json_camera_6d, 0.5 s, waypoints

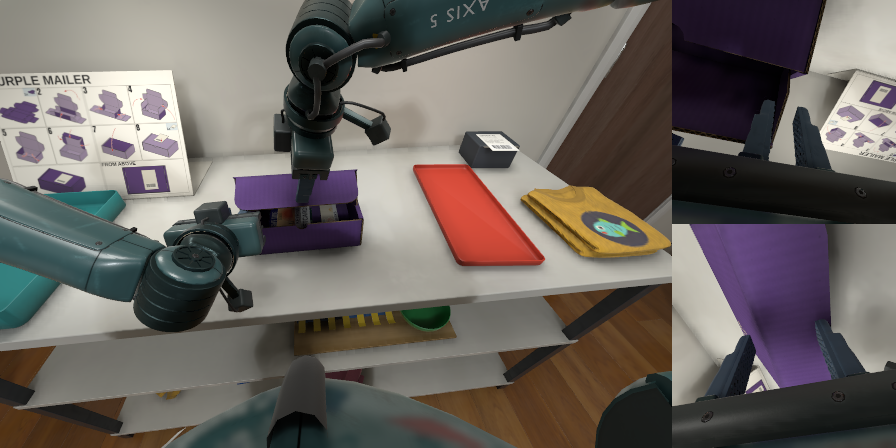R -58 -76 411, -23 43 88, 12 90 -41, 60. L -170 -17 423, -13 -36 92, -99 12 -9, 20. Base. Head -6 42. Camera 1190, 0 -74 -67
{"right": {"position": [-0.058, -0.076, 0.411], "rotation": [0.966, -0.012, 0.257, 0.120, 0.904, -0.409], "gripper": 0.060}, "left": {"position": [-0.170, -0.017, 0.423], "rotation": [0.076, 0.925, 0.371, -0.989, 0.118, -0.093], "gripper": 0.020}, "base": [0.000, 0.000, 0.000], "head": [-0.104, 0.734]}

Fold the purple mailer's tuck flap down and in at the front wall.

{"right": {"position": [-0.058, -0.076, 0.412], "rotation": [0.967, -0.013, 0.256, 0.120, 0.906, -0.406], "gripper": 0.060}, "left": {"position": [-0.244, -0.045, 0.447], "rotation": [0.083, 0.996, -0.028, -0.991, 0.080, -0.105], "gripper": 0.038}, "base": [0.000, 0.000, 0.000], "head": [-0.104, 0.734]}
